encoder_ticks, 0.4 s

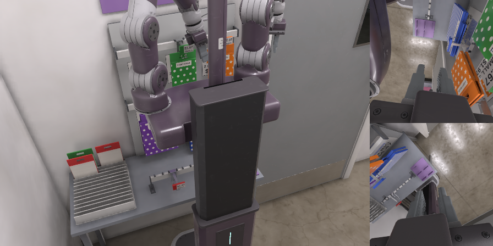R joints 45 -2 10 129 0 42 -15, 242 -375 622, 0 -1 -100, -50 -87 0, 26. L joints -47 -3 18 118 16 39 122, 254 -77 641, -1 -25 -97, 100 -5 0, 25. Torso joints 988. Base. Camera -819 320 1184, 76 -21 -61, -31 -95 -6
2563,2026,2163,3520,2045,2528,1875,26,1515,2012,2247,3390,2234,2488,3436,25,988,0,0,2048

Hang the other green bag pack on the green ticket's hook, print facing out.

2563,2025,2163,3521,2045,2527,1876,26,1645,1985,2329,3467,2306,2476,3018,25,988,0,0,2048
